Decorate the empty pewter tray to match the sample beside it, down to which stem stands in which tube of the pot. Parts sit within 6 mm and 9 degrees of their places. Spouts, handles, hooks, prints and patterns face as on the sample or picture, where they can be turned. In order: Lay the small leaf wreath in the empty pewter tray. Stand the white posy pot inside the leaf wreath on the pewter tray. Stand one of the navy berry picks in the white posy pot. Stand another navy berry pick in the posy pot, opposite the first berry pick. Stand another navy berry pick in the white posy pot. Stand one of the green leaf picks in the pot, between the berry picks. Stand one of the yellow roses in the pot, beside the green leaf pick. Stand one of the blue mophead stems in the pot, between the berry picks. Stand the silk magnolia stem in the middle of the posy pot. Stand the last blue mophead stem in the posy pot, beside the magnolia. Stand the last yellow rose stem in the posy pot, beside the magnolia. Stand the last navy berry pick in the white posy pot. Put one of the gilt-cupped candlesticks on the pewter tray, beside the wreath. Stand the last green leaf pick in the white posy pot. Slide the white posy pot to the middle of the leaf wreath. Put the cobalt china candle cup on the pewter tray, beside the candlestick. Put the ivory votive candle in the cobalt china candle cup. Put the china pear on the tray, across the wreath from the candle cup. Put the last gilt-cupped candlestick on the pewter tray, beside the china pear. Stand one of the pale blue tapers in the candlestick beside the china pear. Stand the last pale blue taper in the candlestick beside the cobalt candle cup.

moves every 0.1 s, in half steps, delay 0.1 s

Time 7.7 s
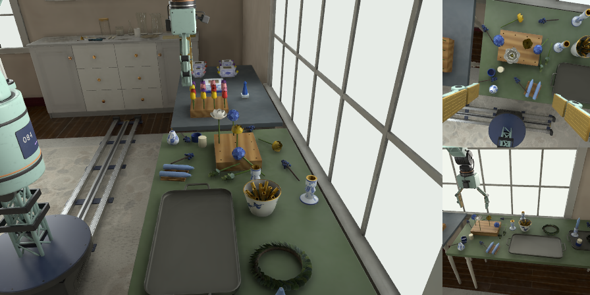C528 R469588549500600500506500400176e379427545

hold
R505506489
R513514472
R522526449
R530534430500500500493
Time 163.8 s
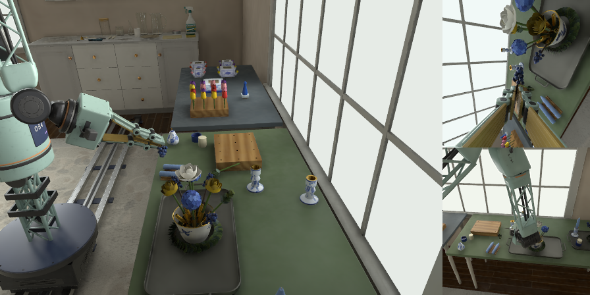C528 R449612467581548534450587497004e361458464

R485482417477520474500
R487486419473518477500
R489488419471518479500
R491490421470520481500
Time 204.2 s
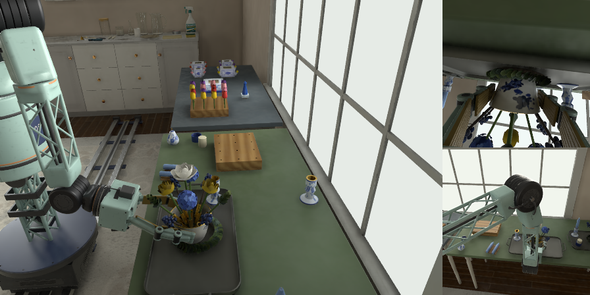C528 R476658435596529498503500600110e385516448

R510498501
R506500501
hold
hold
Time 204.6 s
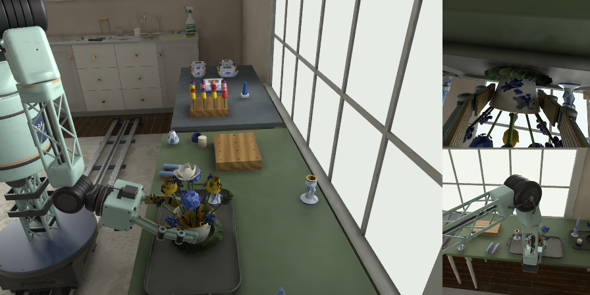C528 R478659435596529498503500600110e386517449

hold
R500500500500500500527
hold
hold
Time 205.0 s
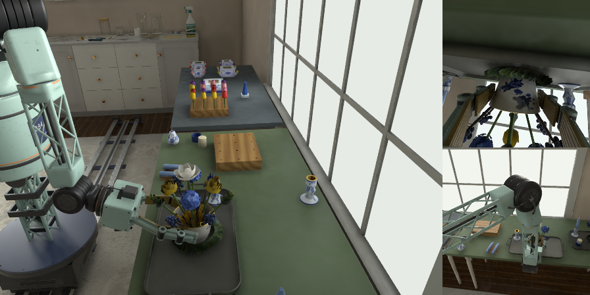C528 R478659435596529497503500600119e386517449

hold
hold
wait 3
R490496501
R476492501
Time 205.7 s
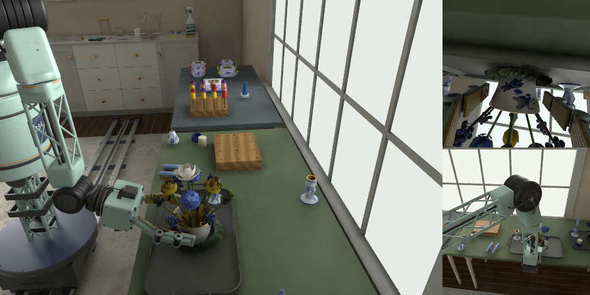C528 R477658435596529497503500600137e386516449

R458486501
R444484500
R424478501
R408472504
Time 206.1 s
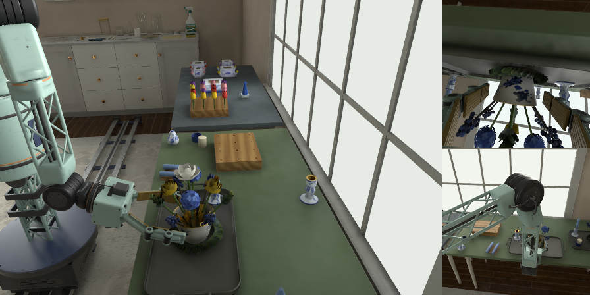C528 R468655435595530497503500600137e379512445

R399466511506500501500
R404466519511500507500
R418466537515494508500
R436464554517488510496
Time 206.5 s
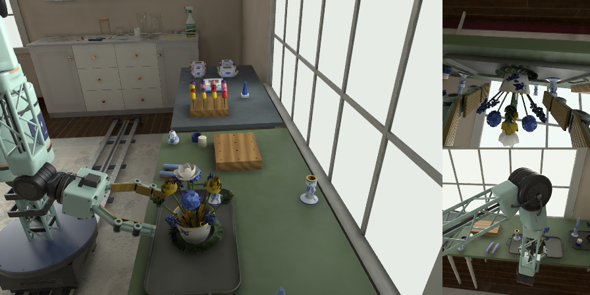C528 R448648438594533496505496600137e367501440

R454466574517478512500
R470466590518468514487
R485468596516462516500
R499470597512460517492
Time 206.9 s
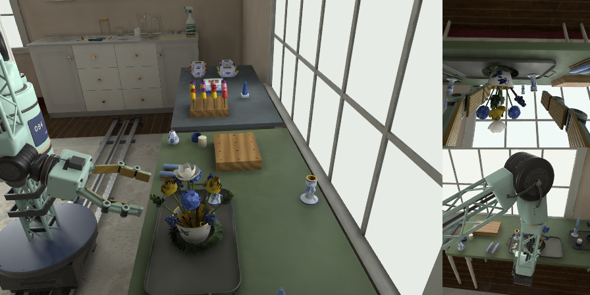C528 R439641454591540514492484598124e362488443

R507474594506458515500
R510478591502458516492
R512482587498458516500
R516484585496460517493
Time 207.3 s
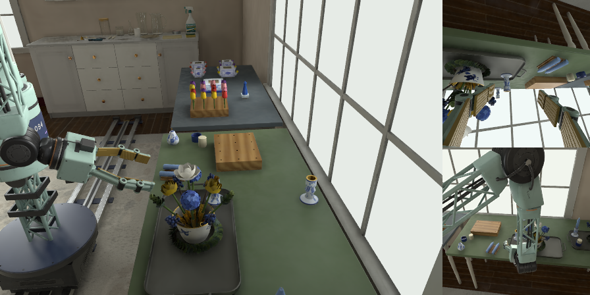C528 R440636473579549538468479592108e366476453

R519488580492460517500
R521490578490462517494
R523492576486464516500
R524494572485464514493
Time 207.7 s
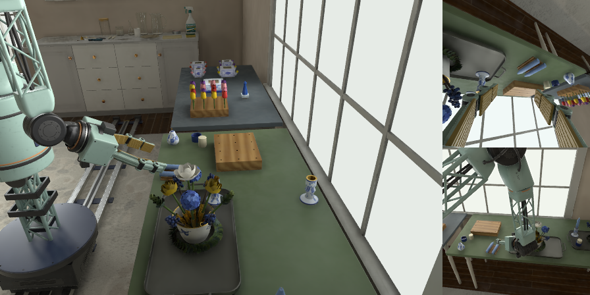C528 R444634490560559553447480582095e375468467

R526496570483464514500
R528500567481466512494
R532500567479466510500
R533502565479468510494
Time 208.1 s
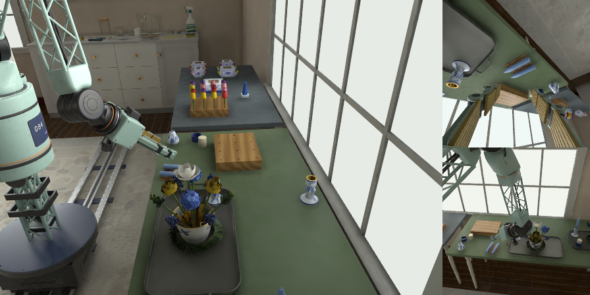C528 R449633504540571558429484569081e384462484

R533504565477468511500
R533506565477468509495
R531508565477468507500
R530510567476470505500
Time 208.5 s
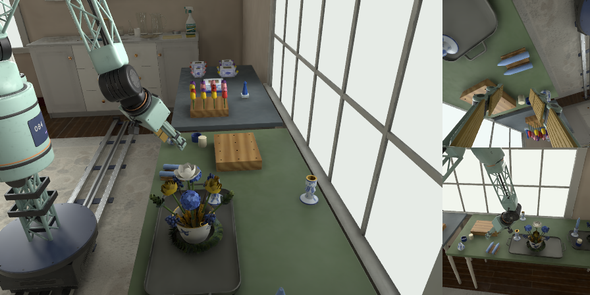C528 R456634517522582553415489552070e393459502

R528510569474470505500
R526510572474470505500
R524512572474470503500
R520512572474470503500
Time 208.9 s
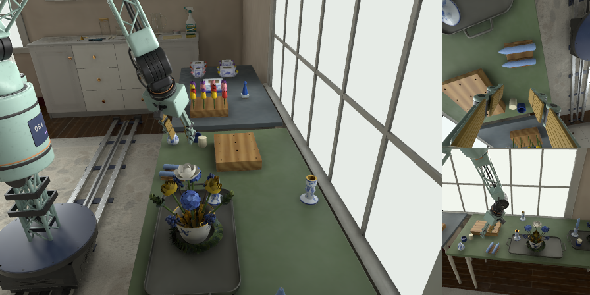C528 R462636532508591541406493534070e401457521

R517514577474468501500
R517514579474468501500
R513514581476468499500
R511518581475470497500
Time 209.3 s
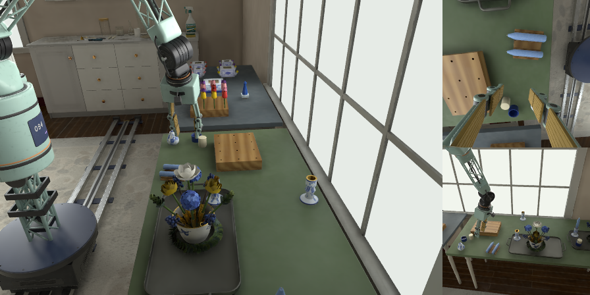C528 R465639548499597525401496512070e406457542

R507518584477468497500
R508518588479468494500
R508522592481466494500
R505524598483466494500
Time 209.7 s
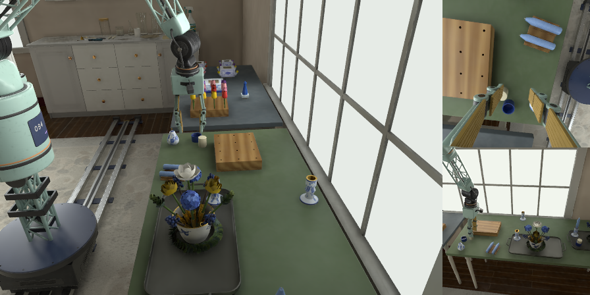C528 R467643566498600509401499489070e409458563

R505526596487472495500
R505528584491480495500
R505530562498486498500
R503530542500492500500
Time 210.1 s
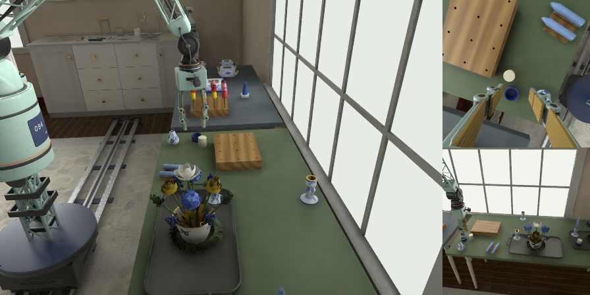C528 R468649584500600499404500470070e411462580

R502520518
R499512506
hold
hold
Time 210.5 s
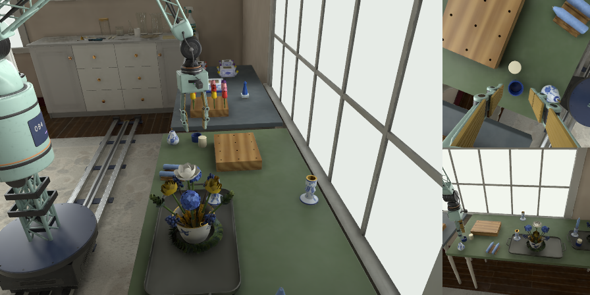C528 R468653588500600499405499468070e413465582

hold
R504512498
R506524497502498500500
R506534497
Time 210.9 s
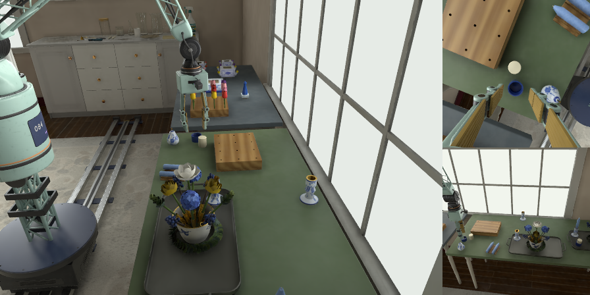C528 R469654588500600500405500468069e414466581

R502532500
R500530500
R500526500
R500520500
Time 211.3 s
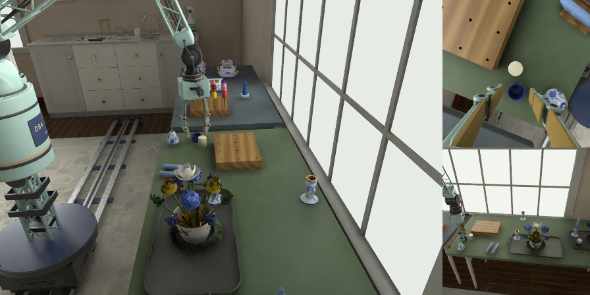C528 R469661588500600500405500467070e417471581

R500518500
R498514500
R500508500
hold
